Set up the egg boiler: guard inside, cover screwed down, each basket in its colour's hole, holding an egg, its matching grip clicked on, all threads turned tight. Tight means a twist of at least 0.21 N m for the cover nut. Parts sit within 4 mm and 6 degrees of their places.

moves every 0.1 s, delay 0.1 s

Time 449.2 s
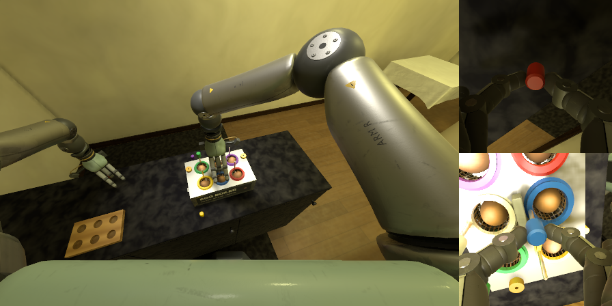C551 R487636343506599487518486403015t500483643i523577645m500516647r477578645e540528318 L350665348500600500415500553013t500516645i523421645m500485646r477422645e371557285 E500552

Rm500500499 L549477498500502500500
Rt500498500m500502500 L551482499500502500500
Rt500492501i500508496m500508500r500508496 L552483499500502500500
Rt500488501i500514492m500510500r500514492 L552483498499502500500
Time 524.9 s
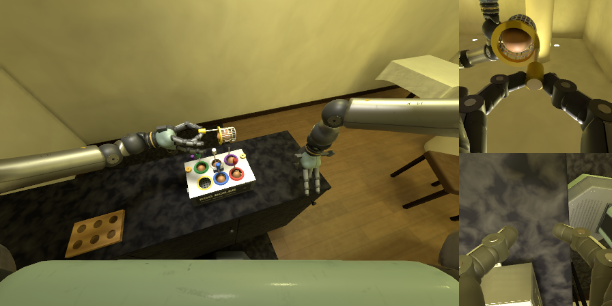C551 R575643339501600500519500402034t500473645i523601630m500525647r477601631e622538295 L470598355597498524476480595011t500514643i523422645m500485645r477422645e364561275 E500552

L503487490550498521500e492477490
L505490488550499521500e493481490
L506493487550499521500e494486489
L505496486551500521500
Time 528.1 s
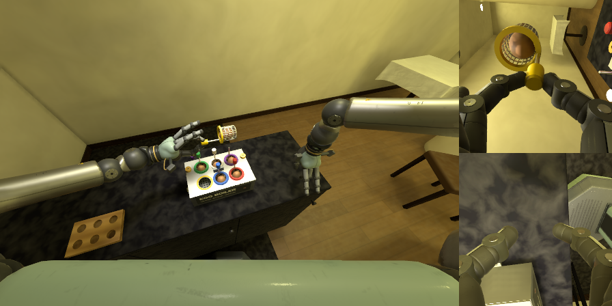C551 R575643339501600500519500402034t500473645i523601630m500525647r477601631e622538295 L471607348594500533501600498011t500514643i523422645m500485645r477422645e362570268 E500552

hold
hold
Lt500469481m500546467
L500499498500500502500
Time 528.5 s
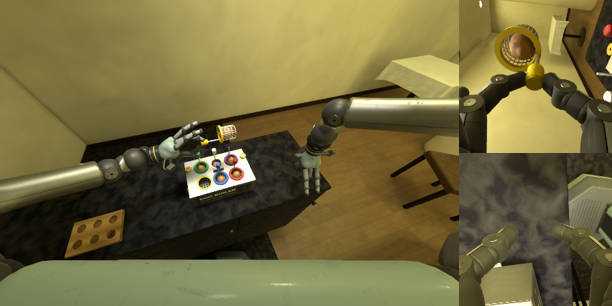C551 R575643339501600500519500402034t500473645i523601630m500525647r477601631e622538295 L471607348594500533501600498011t500514643i523422645m500485645r477422645e362570268 E500552

L497498498496500512500
L495497496492500522500
L494495491491501526500
L494495487491501527500t500471483m500548465e497473500
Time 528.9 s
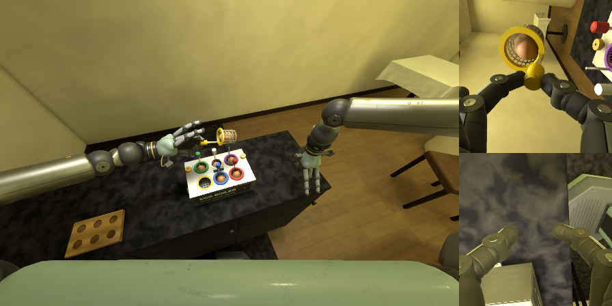C551 R575643339501600500519500402034t500473645i523601630m500525647r477601631e622538295 L470607347592523532479597490011t500513642i523422645m500484646r477422645e359561264 E500552

L495496486491500526500e500475507
L495495486491500526500
L495495485491500527500
L496494485490501527500
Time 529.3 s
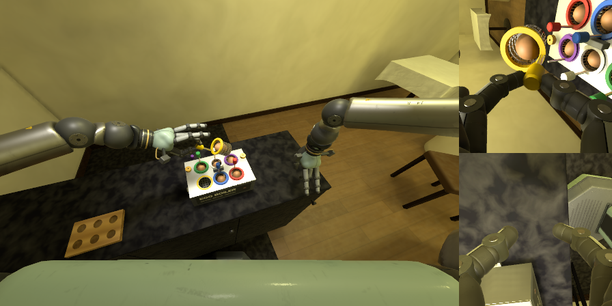C551 R575643339501600500519500402034t500473645i523601630m500525647r477601631e622538295 L467605341575560527444580477011t500513642i523422645m500484646r477422645e361551269 E500552

L497493485490501527500
L498494487492500525500
L500496492495500515500
hold
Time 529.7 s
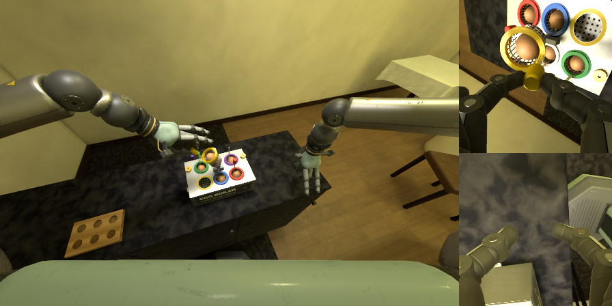C551 R574643339501600500519500402034t500473645i523601630m500525647r477601631e622538295 L465602336548586517420551469011t500513642i523422645m500484646r477422645e369541283 E500552

hold
L498500498500500500500
hold
hold
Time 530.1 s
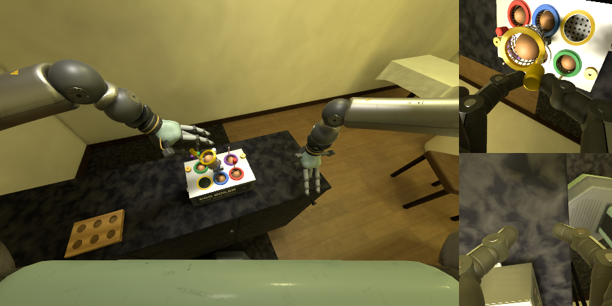C551 R575643339501600500519500402034t500473645i523601630m500525647r477601631e622538295 L465602335546587516419549468011t500513642i523422645m500484646r477422645e369540283 E500552

hold
L501501499
L501501499t500472484m500548464
hold
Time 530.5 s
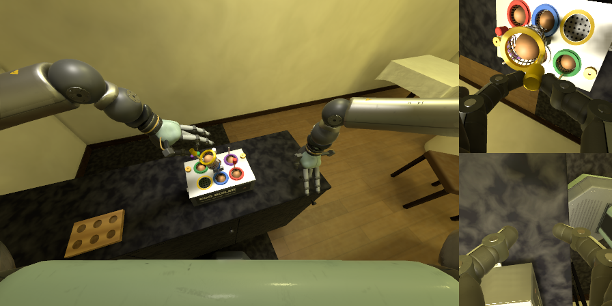C551 R574643339500600500519500402034t500473645i523601630m500525647r477601631e622538295 L465602335546587516419549468011t500513642i523422645m500484646r477422645e369540284 E500552

hold
L499498495499499504500
L498496491497498508500
L499496491496499511500e517480517
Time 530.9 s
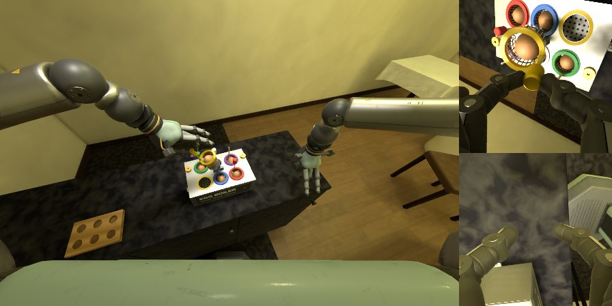C551 R575643339501600500519500402034t500473645i523601630m500525647r477601631e622538295 L465602334543589515417545467011t500513642i523422645m500484646r477422645e372538286 E500552

L500497492496500513500e522478521
L500497493496500512500e523475518
L500497494497500509500e520474511
L499497495498500507500e517479508
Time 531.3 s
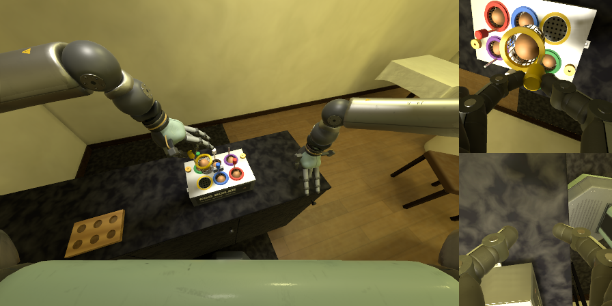C551 R574643339500600500519500402034t500473645i523601630m500525647r477601631e621538295 L464601331527596509411528464011t500513642i523422645m500484646r477422645e380528293 E500552

L499499496498500506500e515483507
L499501498498505505500e514483506
L499504501499512504500e513482503
L499510506499526502500e511487504
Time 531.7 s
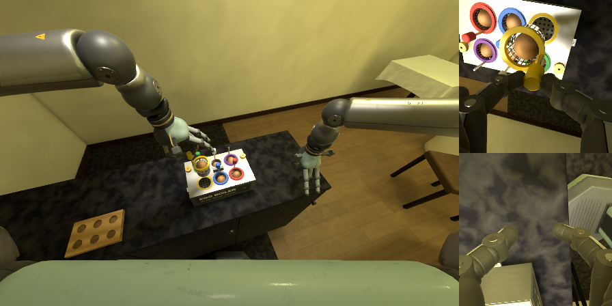C551 R575643339500600500519500402034t500473645i523601630m500525647r477601631e622538295 L464600331519598505407519468011t500513642i523422645m500484646r477422645e385521295 E500552

L500516510500539500500e513496509
L501519512500543499500e516501514
L502520511500545499500m500548463e521500516
L506519510500546499500
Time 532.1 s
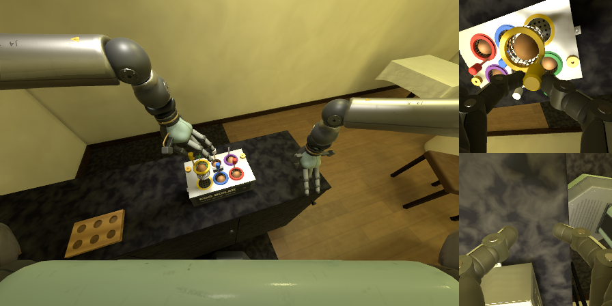C551 R575643339500600500519500402034t500473645i523601630m500525647r477601631e622538295 L464608335517598494405518524011t500513642i523422645m500484646r477422645e392520300 E500552

L508518509501545500500
L510519508501546500500
L510518505500542499500
L507514503500530499500
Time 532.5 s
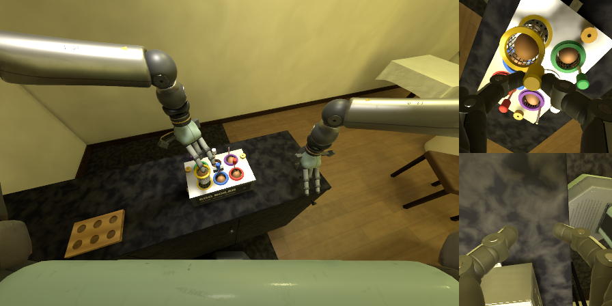C551 R574643339500600500519500402034t500473645i523601630m500525647r477601631e621538295 L468616339510598484442518579011t500513642i523422645m500484646r477422645e406520308 E500552

L503509501501516500500
L500504499501507500500
hold
hold
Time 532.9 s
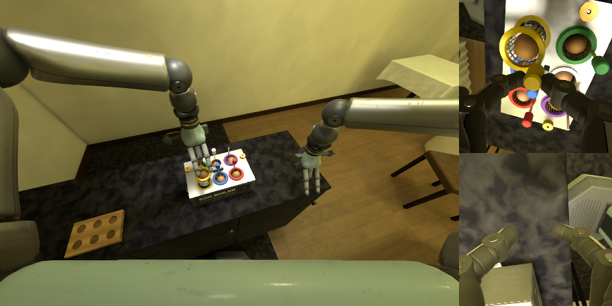C551 R574643339500600500519500402034t500473645i523601630m500525647r477601631e621538294 L469619340506598483461518590011t500513642i523422645m500484646r477422645e409520310 E500552

hold
hold
hold
hold
L498500498
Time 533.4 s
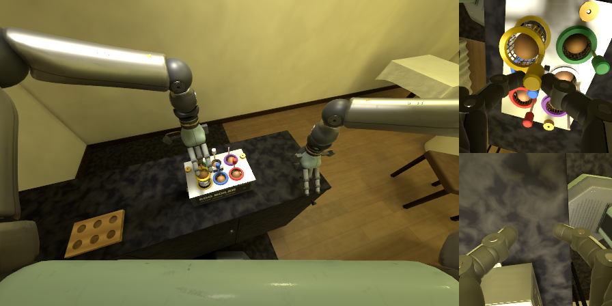C551 R574643339500600500519500402034t500473645i523601630m500525647r477601631e621538294 L469619340506598483461518590011t500513642i523422645m500484646r477422645e409520310 E500552

hold
hold
L499501499
hold
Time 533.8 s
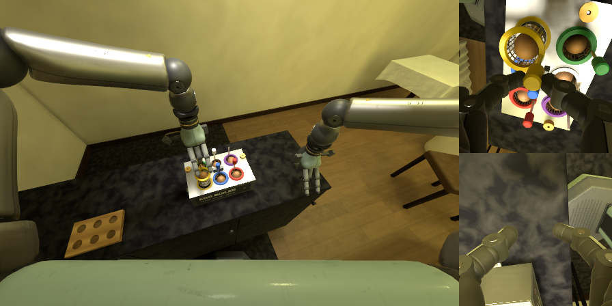C551 R574643339500600500519500402034t500473645i523601630m500525647r477601631e622538295 L469619340506598483461518590011t500513642i523422645m500484646r477422645e409520310 E500552

L499503499t500473485m500549462
L499506499499499500500
L498508498
L498507498
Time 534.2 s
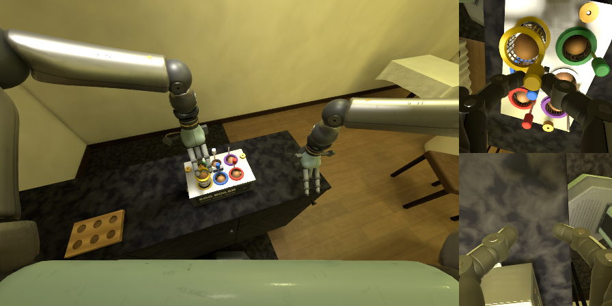C551 R574643339500600500519500402034t500473645i523601630m500525647r477601631e621538295 L469621340506598482460519590011t500513642i523422645m500484646r477422645e409521310 E500552

L499506499
L499506499
L499504499
hold
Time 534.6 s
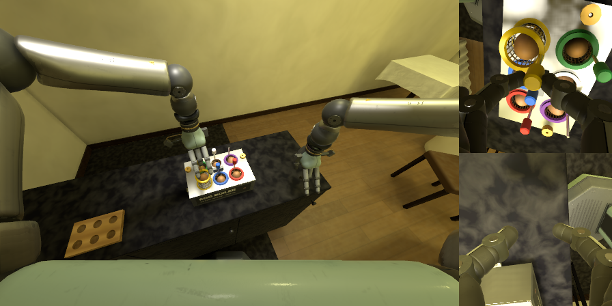C551 R574643339500600500519500402034t500473645i523601630m500525647r477601631e621538294 L469623340506598482460519590011t500513642i523422645m500484646r477422645e409523311 E500552

L499501498
hold
hold
L500501499
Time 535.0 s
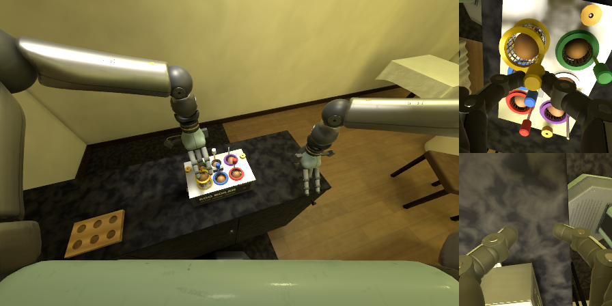C551 R574643339500600500519500402034t500473645i523601630m500525647r477601631e622538294 L469623340506598482460519590011t500513642i523422645m500484646r477422645e409523311 E500552

L500507499
L500513499
L499517499
L499518499
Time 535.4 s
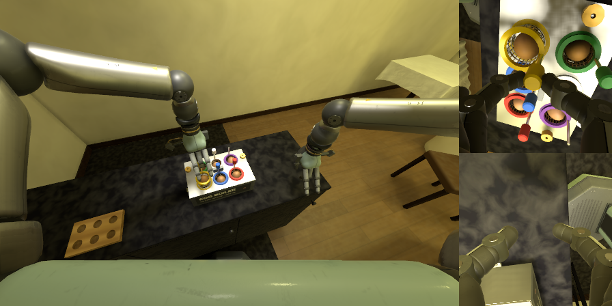C551 R574643339500600500519500402034t500473645i523601630m500525647r477601631e621538295 L469628340506598482460519590011t500513642i523422645m500484646r477422645e409526312 E500552

L499515498
L499512498
L499510499
L500508499
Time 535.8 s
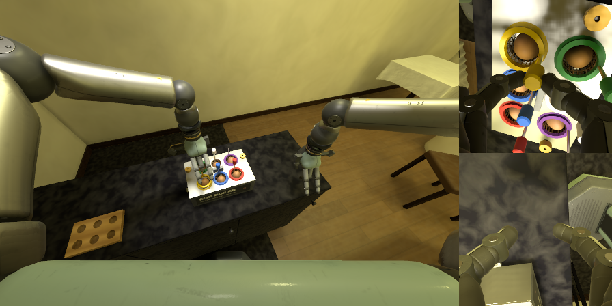C551 R574643339500600500519500402034t500473645i523601630m500525647r477601631e622538294 L469634340506598482460519590011t500513642i523422645m500484646r477422645e410529313 E500552

L500506498
hold
L499502498
hold
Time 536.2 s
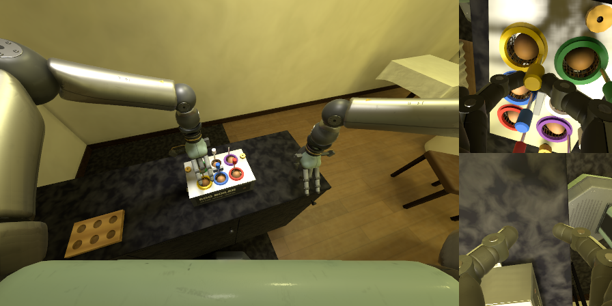C551 R574643339500600500519500402034t500473645i523601630m500525647r477601631e621538294 L469636340506598482460519590011t500513642i523422645m500484646r477422645e410530314 E500552

L499502499
hold
hold
hold
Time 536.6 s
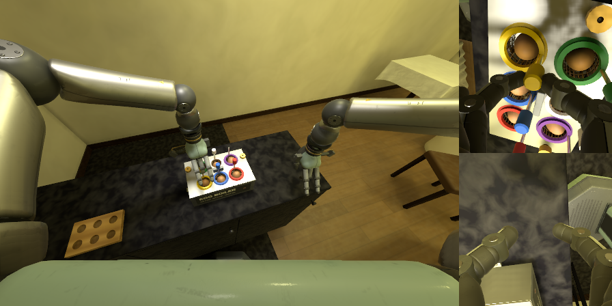C551 R574643339500600500519500402034t500473645i523601630m500525647r477601631e622538295 L469636340506598482460519590011t500513642i523422645m500484646r477422645e410530314 E500552

Lt500479490m500540473
Lt500493498m500516494
Lt500501500m500500501
Lm500499500
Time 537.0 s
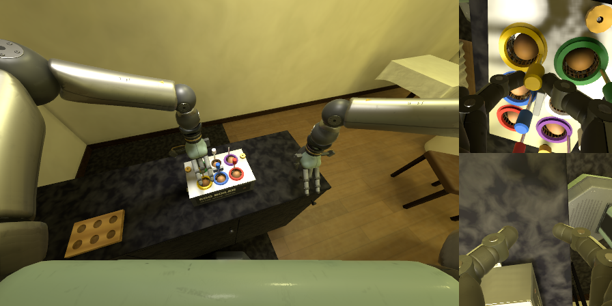C551 R574643339500600500519500402034t500473645i523601630m500525647r477601631e621538295 L469636340506598482460519590014t500514643i523422645m500483647r477422645e410530314 E500552

Lt500501499
Lm500501499
Lt500503500m500499499
Lt500509501i500492496m500494499r500492496
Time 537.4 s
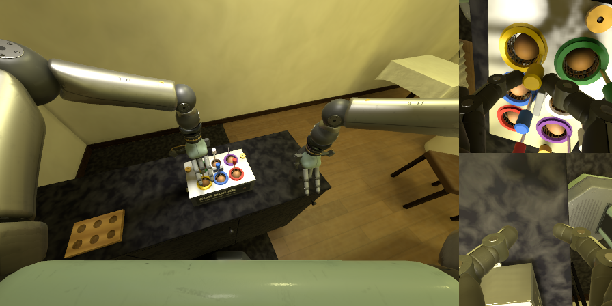C551 R574643339500600500519500402034t500473645i523601630m500525647r477601631e621538295 L469636340506598482460519590017t500516642i523422645m500481647r477422645e410530314 E500552

Lt500512502i500486492m500492499r500486493
Lt500509502i500486492m500494500r500486492
L499501498i500487492m500498500r500487491
Lt500502501i500490493r500488491
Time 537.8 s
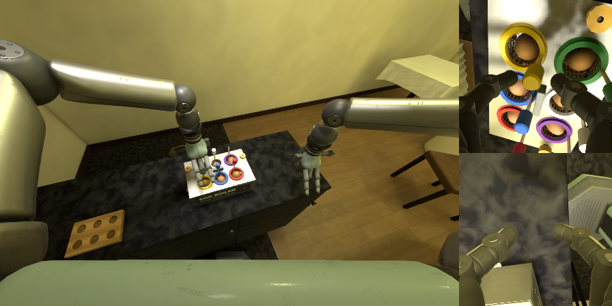C551 R574643339500600500519500402034t500473645i523601630m500525647r477601631e621538294 L469636340506598482460519590034t500526644i523408637m500474646r477408637e410531314 E500552

Li500492494
Li500493495r500494495
hold
hold
